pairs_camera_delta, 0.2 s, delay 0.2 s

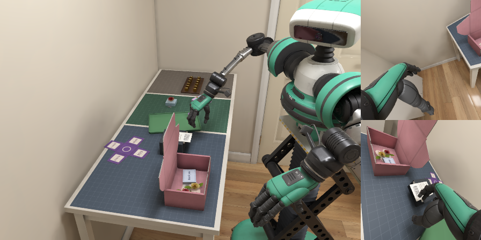R 91 13 1459, 0 87 50, -87 24 -43, 52, tips 15 14 124, 24 80 125, 6 80 126, -10 41 66, -21 39 60. L 231 221 738, 2 86 51, 99 -9 11, 96, tips 15 12 123, 21 -106 124, 4 -106 125, -13 -107 122, -28 -104 102. Base. Camera 888, -2 -86 -51

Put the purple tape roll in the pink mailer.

R: position x=-9 y=-41 z=+96 rotation rx=+0.4 ry=-10.4 rz=-5.4 grip=+1 thumb thumb_x=+0 thumb_y=+0 thumb_z=+0 index index_x=+0 index_y=+0 index_z=+0 middle middle_x=+0 middle_y=+0 middle_z=+0 ring ring_x=+0 ring_y=+0 ring_z=+0 little little_x=+0 little_y=+0 little_z=+0 | L: position x=+0 y=+0 z=+0 | base forward=+0 left=+0 turn_left=+0.0
